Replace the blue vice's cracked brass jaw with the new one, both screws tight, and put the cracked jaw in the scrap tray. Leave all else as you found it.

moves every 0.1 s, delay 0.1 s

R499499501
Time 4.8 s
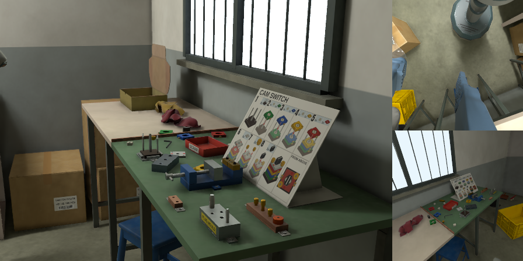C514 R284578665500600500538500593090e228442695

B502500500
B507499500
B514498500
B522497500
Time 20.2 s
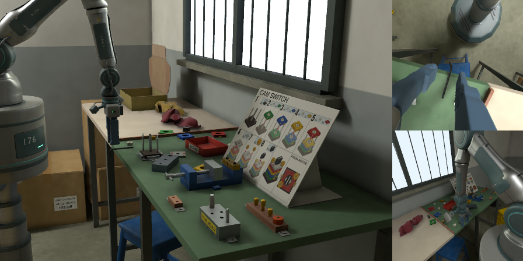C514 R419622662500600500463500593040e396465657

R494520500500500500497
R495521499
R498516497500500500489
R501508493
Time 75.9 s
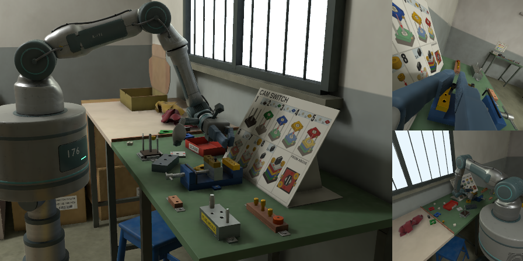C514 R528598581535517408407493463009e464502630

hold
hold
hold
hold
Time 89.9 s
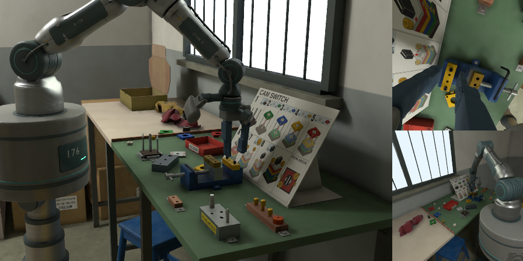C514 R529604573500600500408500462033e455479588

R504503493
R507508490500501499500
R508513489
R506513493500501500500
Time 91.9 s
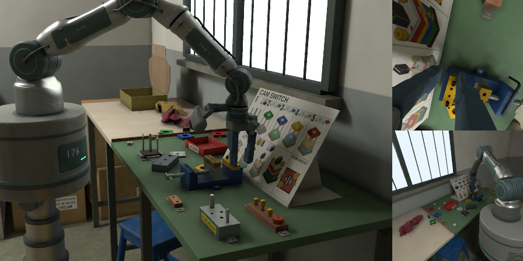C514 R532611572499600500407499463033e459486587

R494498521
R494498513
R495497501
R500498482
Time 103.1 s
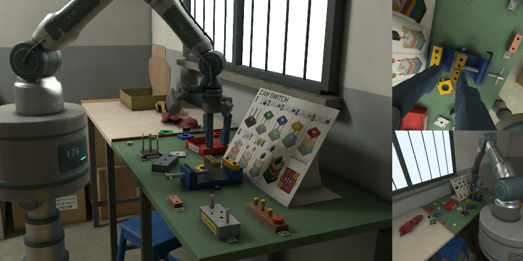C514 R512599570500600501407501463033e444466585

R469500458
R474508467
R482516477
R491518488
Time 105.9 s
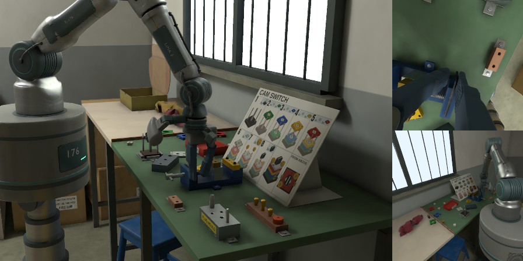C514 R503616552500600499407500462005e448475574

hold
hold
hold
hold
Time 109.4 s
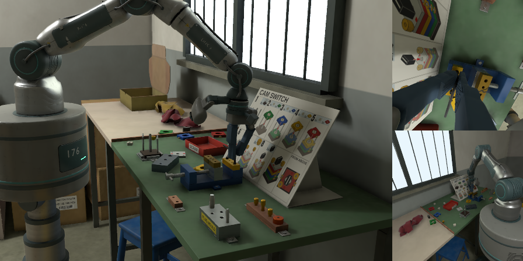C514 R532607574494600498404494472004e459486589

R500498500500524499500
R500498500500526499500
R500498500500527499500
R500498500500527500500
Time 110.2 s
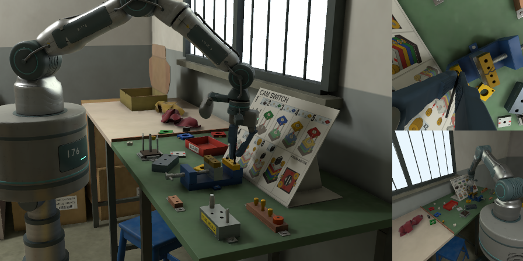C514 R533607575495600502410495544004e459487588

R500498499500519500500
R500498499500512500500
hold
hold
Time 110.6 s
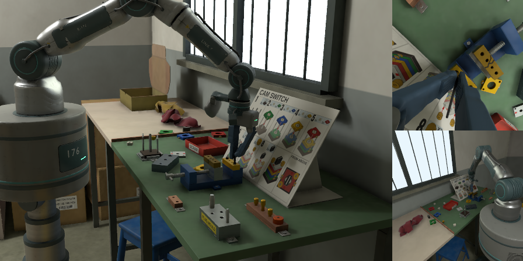C514 R533607575495600503419494558004e459487588

R500498499500507500500
R500498499500514500500
R501498499500523499500
R501498499500528499500
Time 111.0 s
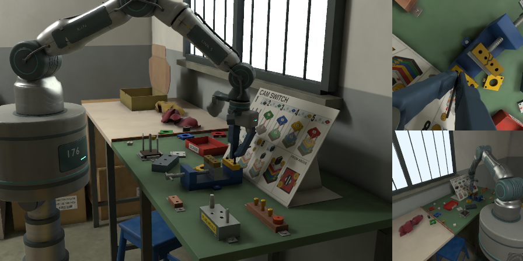C514 R534607575496600504430494571004e459487588

R501498499500526499500
R500498499500519500500
R500498499500511500500
hold
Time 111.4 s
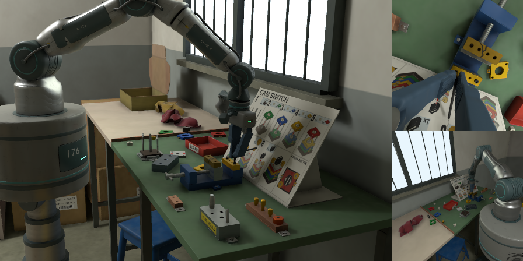C514 R534607575497600504450495586006e459486588

hold
R500498498501497499500
R500498499501492499500
R499498499500489499500
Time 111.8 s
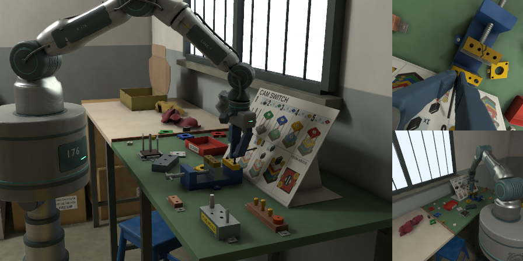C514 R534607575497600505445494583005e459486587

R499497499500489500500
R499493499500493500500
R499489500500498500500
R498489503499506500500
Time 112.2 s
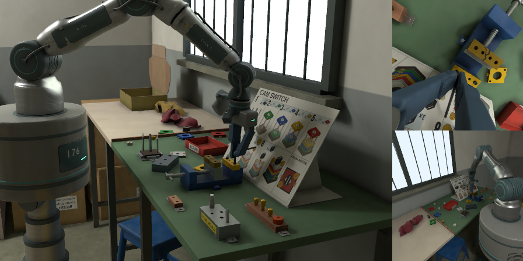C514 R534605574497600504437495578004e459485587

R497491507500515500500
R498494513500529500500
R497496517500540500500
R496498519500545500500
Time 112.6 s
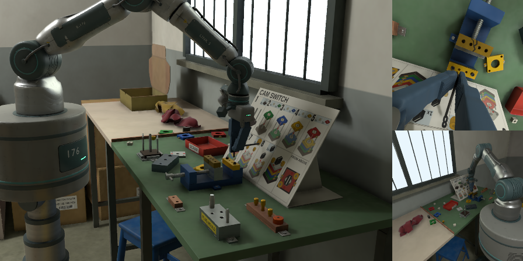C514 R533603579498600505471495596004e458482590

R496497517500544499500
R497497513500534499500
R497498508500522499500
R499498504500511500500
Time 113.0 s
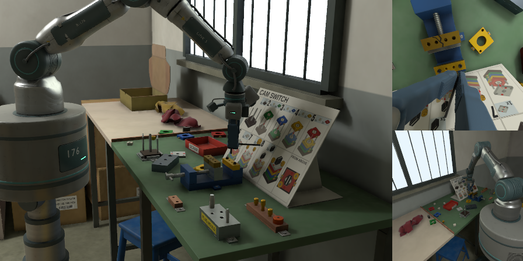C514 R532603585501600505521495598004e456479593

hold
hold
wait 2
R498498499
hold
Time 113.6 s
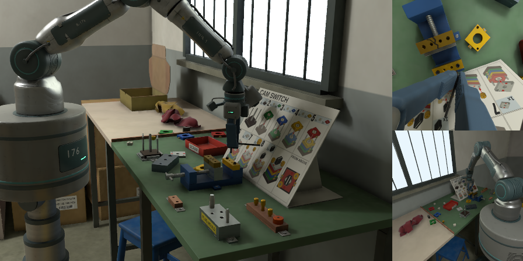C514 R532602585501600505524495597004e456479593

R498498499
R498498499
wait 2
R495503501500503499500
R491507502500505499500
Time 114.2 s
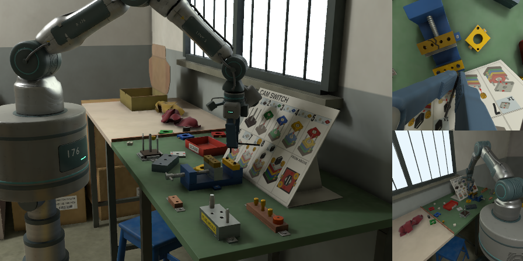C514 R532602585501600505524495597004e456479593

R492508503500504499500
R495507502500502500500
R497506500
R498504499500501500500
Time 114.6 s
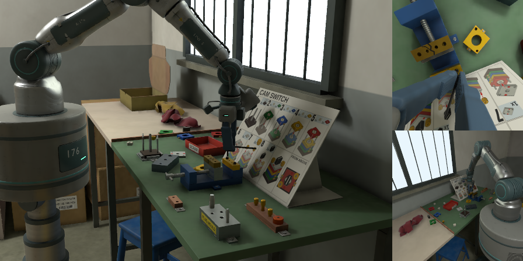C514 R530606586502600505529495596004e456479593

R499501499500507500500
R499500499500514500500
R499499499500520500500
R498499499500525500500
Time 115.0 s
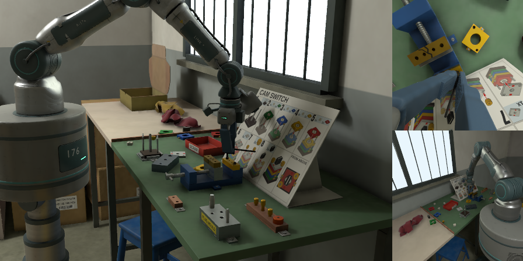C514 R530607586502600504541495591004e456480593

R498499498500527500500
R498499498500528499500
R498499498500528500500
R498499498500528500500
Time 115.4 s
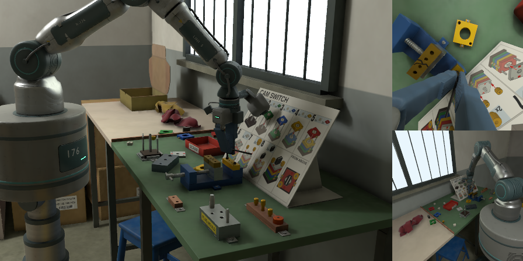C514 R530607585504600503573495568004e456479593

R497499499500528500500
R497498499500528500500
R497498499500525500500
R497498499500520500500
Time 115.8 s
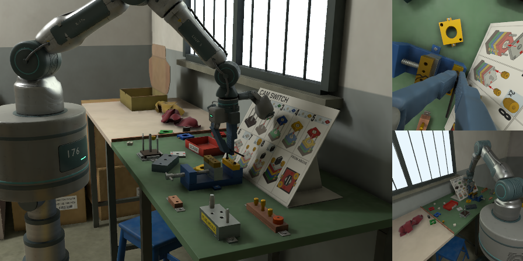C514 R529607585505600502593495536004e455478593

R498499499500512500500
hold
hold
R498499499500506500500
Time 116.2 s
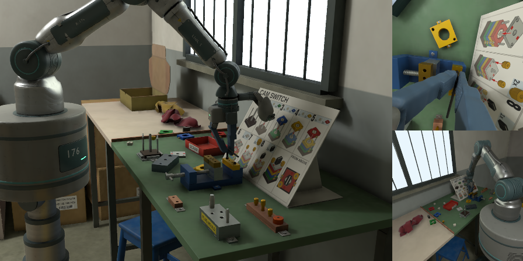C514 R529607585505600502597495524004e455478594

R497499499500512500500
R497499499500521500500
R496499499500528500500
R496499499500531500500
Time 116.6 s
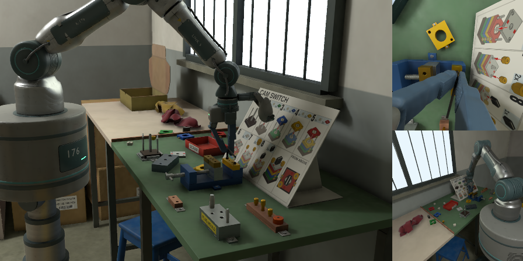C514 R529607584505600501600495505005e455478594

R496499499500530500500
R496499500500525500500
R496499500499518500500
R496499500499511500500
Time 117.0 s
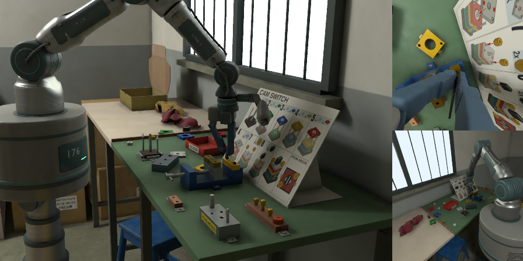C514 R529607584505600500595495470006e455477594

hold
hold
R496499500500496500500
R496499500500490500500
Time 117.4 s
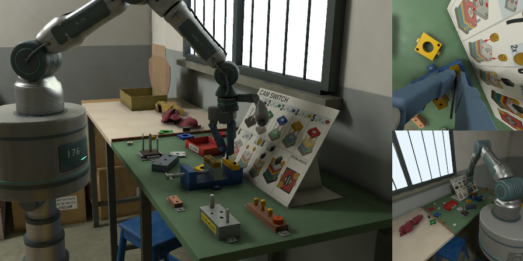C514 R529607584505600499594495467007e455477594

R497499500500487500500
R498498500500487500500
R498494500500492500500
R498489500
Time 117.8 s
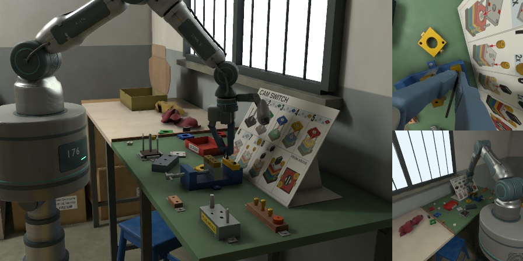C514 R529607584505600499599495485004e455477594

R497482503
R494476509501499500500
R488483521502499500500
R485496532503499501500
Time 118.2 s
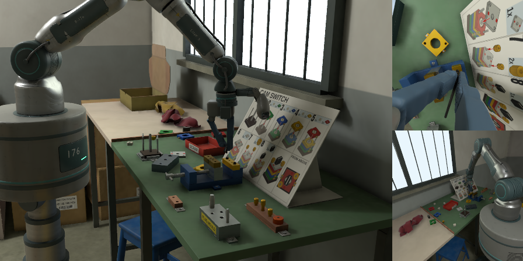C514 R527601587505600500599495486004e452472596

R481501541504499502500
R479499547505498502500
R477499549505498502500
R476499549505499502500
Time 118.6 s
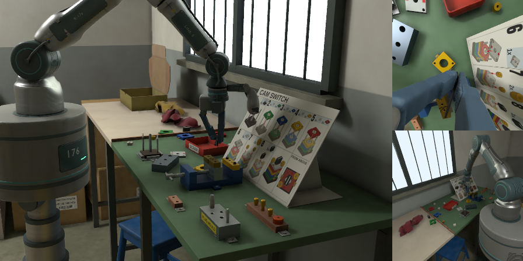C514 R519601605503600505599498488004e449468604

R476499549506499502500
R476498549506498502500
R477498549505498502500
R476499549505499502500
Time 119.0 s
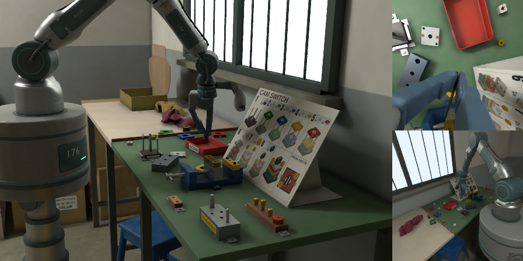C514 R509601625499599512599502490004e445465613

R476499549505499503500
R477499548506499502500
R477499548506499502500
R477499548505499502500
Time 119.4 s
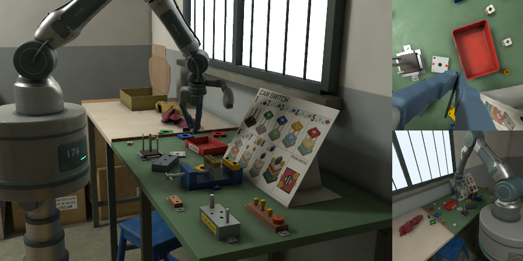C514 R499602646496598519599506491004e442463622

R477499549505499502500
R477499549505499502500
R476498549505499502500
R476499548505499503500
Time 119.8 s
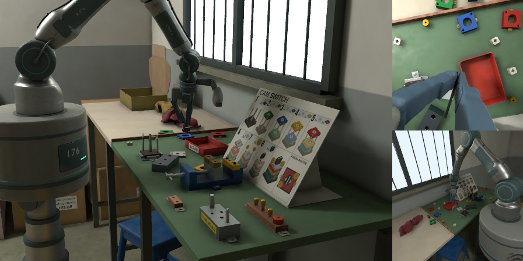C514 R489602667493597524599509493004e439463632

R478502547505499503500
R480507543505499502500
R485519532504500501500
R490531519503500501500
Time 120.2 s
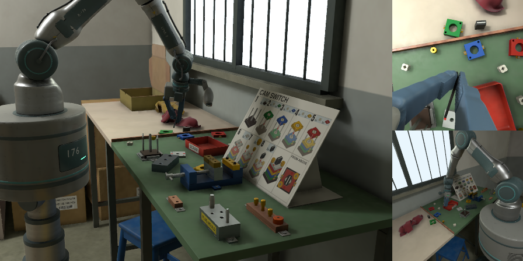C514 R480604686489595530599513495004e438466641

R496540508
R499540502
R499530500
R498518499
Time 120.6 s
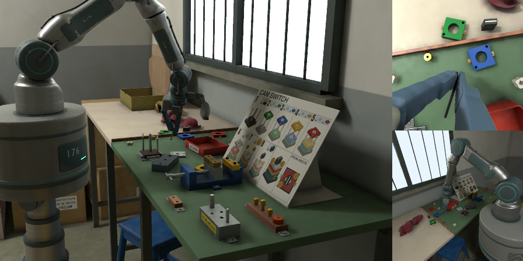C514 R479621689488594532599514495004e445477646

R499507499
hold
hold
hold
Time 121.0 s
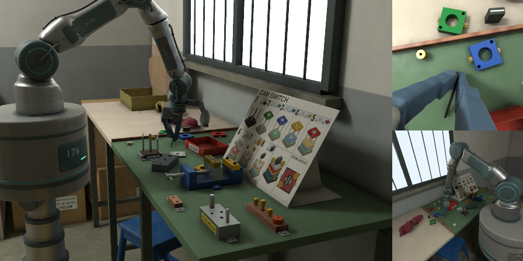C514 R479624689488594532599514495004e446479646

R499499499500500499510
hold
R498498500500500500500
R498498500
R500499499
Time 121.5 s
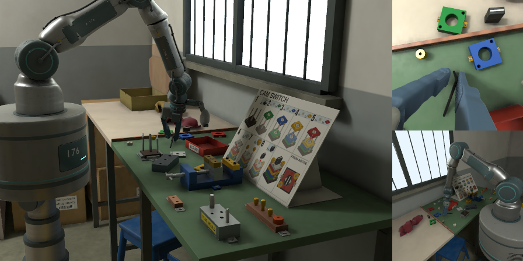C514 R479624689489594532599514495016e446479647

R503499499
R505498499
R506497499
R505493499500500500503
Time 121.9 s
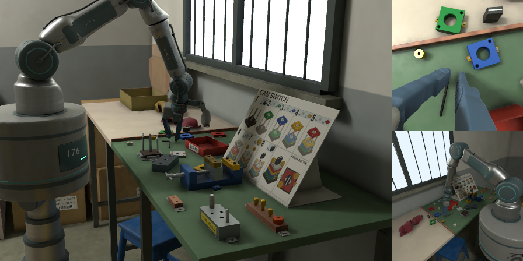C514 R481624689488594532599514495016e447479646

R503487499
R502477495496499498517
R500466488490499496500
R499458483484499494520
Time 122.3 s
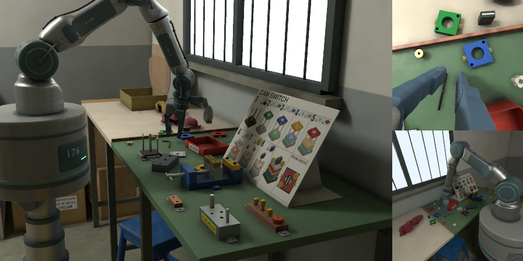C514 R483618687490595528599512496033e442473645

R499456480481499493500
R500462481482499493513
R500473486487499495500
R500485492492500497500
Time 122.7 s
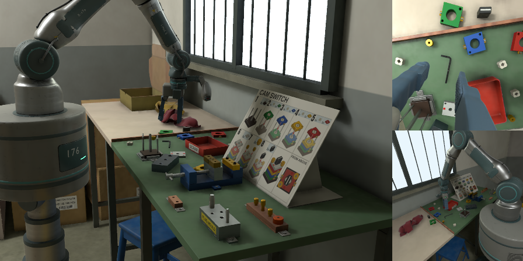C514 R483601680499600505600501495060e431462644

hold
R499498499
hold
hold
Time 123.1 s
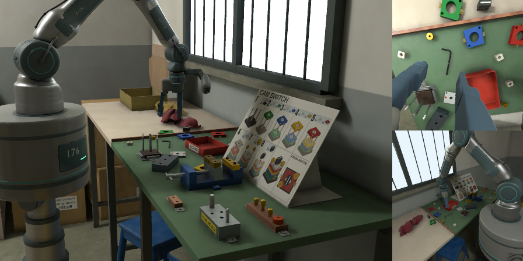C514 R483599679501600500600499495060e430461645

R500499493500499500500
R503499485500498500497
R508498472500497500500
R512498461500495500494
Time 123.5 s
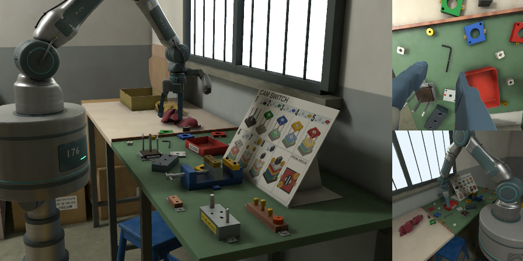C514 R485599673501600500600499498060e432461641

R514499453500494500500
R515499449500494500497
R516499448500494500500
R516499447499494500500
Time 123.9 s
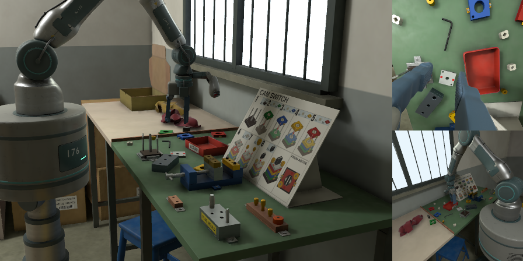C514 R492599653500600501600500507051e436460630

R516499447499494500500
R516499447499494500495
R516499447499494500500
R517499448499493499497
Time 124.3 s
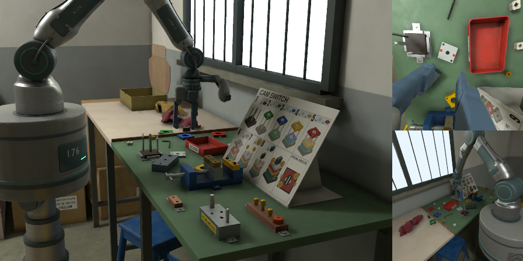C514 R501600628499600501599500517043e440461619

R517499448500493499500
R516499447500494500497
R516499447499494500500
R516499447499494500497
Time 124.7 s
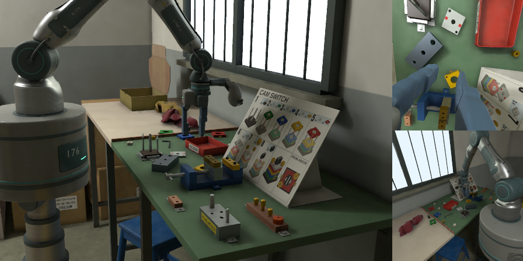C514 R508600609500600501597500525040e444463607

R516499448499494500500
R516499448499494499500
R515498451499494499500
R513499456500495500497
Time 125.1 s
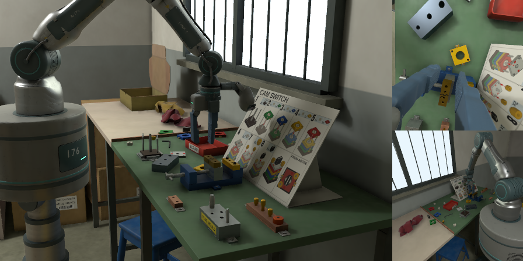C514 R515600587500600500594500534037e448467596

R509499467500496500500
R505499479
R502498491499499499500
hold
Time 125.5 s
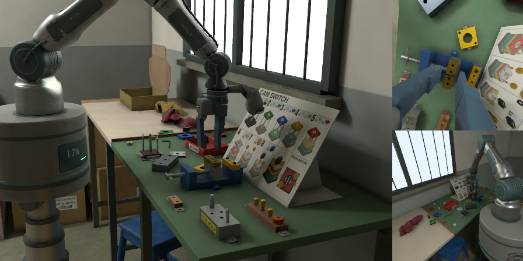C514 R518600577499600501593500538034e449470590

hold
hold
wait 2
R500505498
R500512495
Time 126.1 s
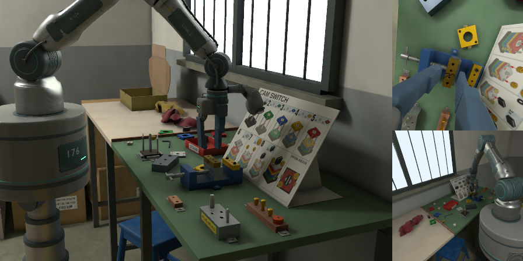C514 R518600577500600500593500538034e449471590

R500520493
R500524494
R498520497
R497512498
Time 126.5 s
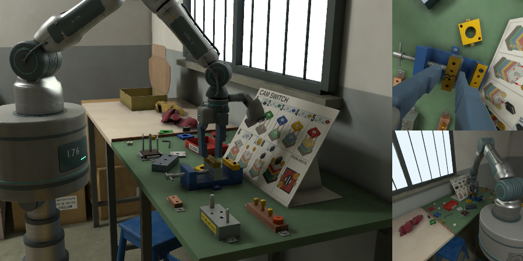C514 R519609575499600500593500537034e453476588

R497504499
hold
hold
R499499500500500500478
